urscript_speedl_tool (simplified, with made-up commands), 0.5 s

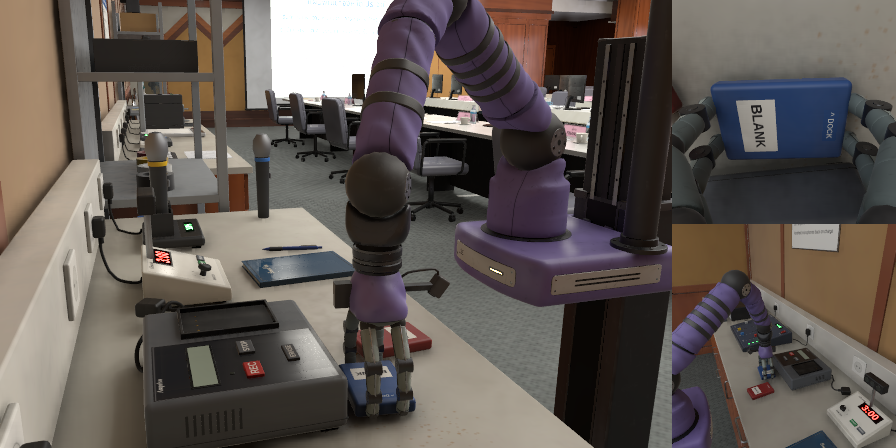R 51 376 702, 0 100 0, 19 0 -98, 103, tips 18 -61 148, 18 58 147, -18 58 147, -18 -61 147. Camera 399, 0 24 97, 100 0 0

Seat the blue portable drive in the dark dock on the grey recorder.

speedl(in_tool([-0.016, -0.012, -0.188, 0.00, 0.00, 0.10]), a=5)
rq_move(76)
set_thumb([0.000, 0.000, 0.000])
set_index([0.000, 0.000, 0.000])
set_middle([0.000, 0.000, 0.000])
set_ring([0.000, 0.000, 0.000])
